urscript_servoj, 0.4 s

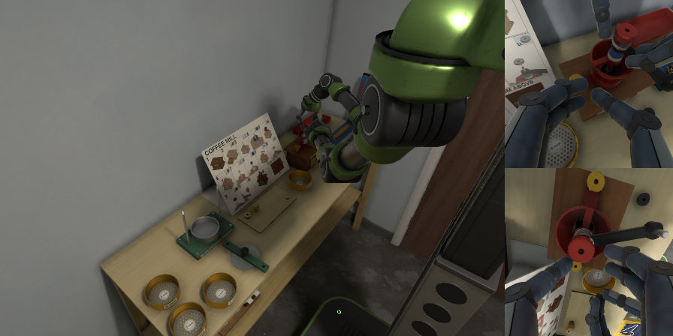R joints 26 20 83 29 -75 133, 605 -424 1011, 0 0 -100, -94 -34 0, 36, tips 0 -27 146, 12 26 146, -12 26 147. L joints -49 33 47 48 -34 62, 561 -357 995, 64 -37 -67, -50 -87 0, 4, tips 0 11 145, 12 -10 147, -12 -10 146. Torso joints 791. Base. Camera -14 707 1765, 51 -59 -62, -76 -65 -1
servoj([0.4584, 0.3557, 1.4474, 0.4975, -1.3103, 2.3295]) # right
rq_move(183) # right
set_thumb([0.000, -0.027, 0.146]) # right
set_index([0.012, 0.026, 0.146]) # right
set_middle([-0.012, 0.026, 0.147]) # right
servoj([-0.8626, 0.5792, 0.8241, 0.8332, -0.5976, 1.0799]) # left
rq_move(248) # left
set_thumb([0.000, 0.011, 0.145]) # left
set_index([0.012, -0.010, 0.147]) # left
set_middle([-0.012, -0.010, 0.146]) # left
set_torso([0.791])
set_base([0.000, 0.000, 0.0000])

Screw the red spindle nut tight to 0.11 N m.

servoj([0.5186, 0.4060, 1.3660, 0.5354, -1.3069, 2.2581]) # right
set_middle([-0.012, 0.026, 0.146]) # right
servoj([-0.8637, 0.5851, 0.8127, 0.8361, -0.5939, 1.0757]) # left
rq_move(247) # left
set_thumb([0.000, 0.011, 0.146]) # left
set_middle([-0.012, -0.010, 0.147]) # left
set_base([0.000, 0.000, 0.0011])
